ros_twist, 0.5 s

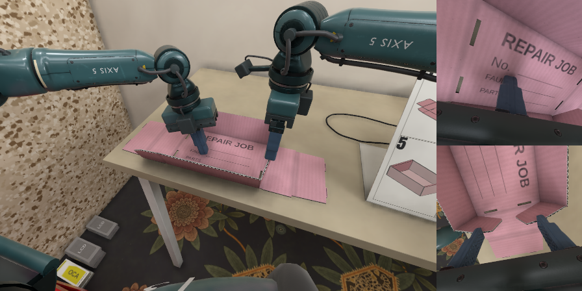R 461 11 83, 0 0 -100, 100 -3 0, 86. L 454 172 16, 0 -26 -97, 18 -95 25, 0. Base. Head 17 42. Camera 108 25 368, 71 22 -67, 30 -95 0

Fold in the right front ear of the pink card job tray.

right_twist: {linear: {x: -0.001, y: 0.000, z: -0.020}, angular: {x: 0.00, y: 0.01, z: 0.00}}
right_gripper: {position: 0.059}
left_twist: {linear: {x: -0.060, y: 0.076, z: 0.145}, angular: {x: 0.16, y: -0.01, z: -0.01}}
left_gripper: {position: 0.000}
cmd_vel: {linear: {x: 0.000, y: 0.000}, angular: {z: 0.000}}
head: {pan: 0.00, tilt: 0.00}
